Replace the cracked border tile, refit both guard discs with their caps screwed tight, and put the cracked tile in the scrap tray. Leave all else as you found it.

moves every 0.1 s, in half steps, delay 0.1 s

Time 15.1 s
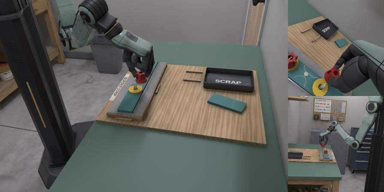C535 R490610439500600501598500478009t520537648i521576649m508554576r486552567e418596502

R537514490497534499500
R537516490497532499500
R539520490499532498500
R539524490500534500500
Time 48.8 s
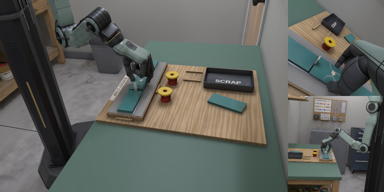C535 R487623456501600500596499471021t519529647i520585649m508553579r487549571e407601522

R501450502501506502500t500506500i501491499m500501497r500501497
R513458501500514500500t500494502i499507502m500500512r500499510
R516480499500512500500
Rr500499509
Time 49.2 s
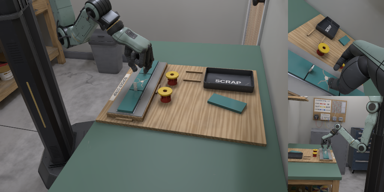C535 R489614456501600500593499464017t520531648i520581650m508552583r487549574e410600519

hold
hold
R498512501
R498526501500496500500t500496500i500503500
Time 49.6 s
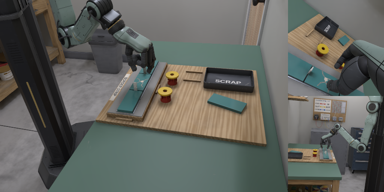C535 R489614456500600500593500463024t520527649i520586650m508553589r487548580e410600519

R496530501500494500500t500493500i500507500
R493528500499494498500t500490500i500510500
R491524501499494498500t500490500i500509500
R493522500500492500500
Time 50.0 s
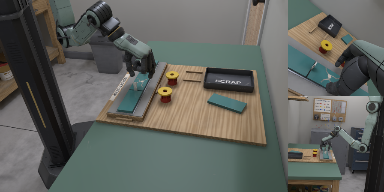C535 R488620456501600500595499467036t520518649i520595650m508553589r487548580e408600521

R496522501500494500500
R498518501
R498516501
R500514500
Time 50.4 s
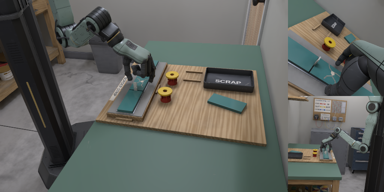C535 R487625456501600500596499471043t520514649i520598650m508553589r487548580e407601522

R500512500
R500510500
R500506500
R500506500500498500500
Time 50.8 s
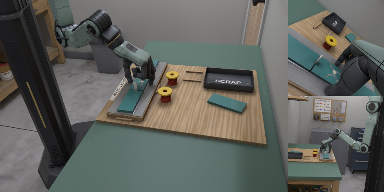C535 R487627456501600500596499470043t520514649i520598650m508553589r487548580e406601523

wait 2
Rt500503500i500499500
Rt500507500i500495500
Rt500510500i500492500
Rt500512500i500489500
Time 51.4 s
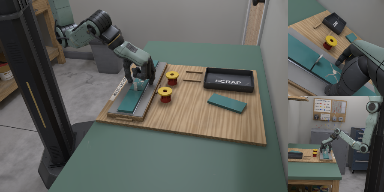C535 R487627456501600500596499471042t520514649i520598650m508553589r487548580e406601523

Rt500504499i500497499
Rt500507499i501495499m500500498r500500498
Rt500510498i501491498m500499496r500500496
Rt500511499
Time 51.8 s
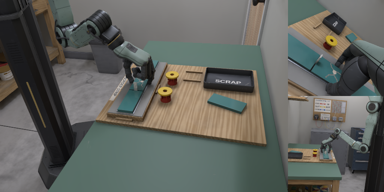C535 R487627456501600500596499471034t520519649i520591650m508553588r487548579e406601523

Rt501512499i501489499m500500496r500500496
Rm500500496r500500497
Ri501489499m500500496r500500497
Rm500500496r500501497
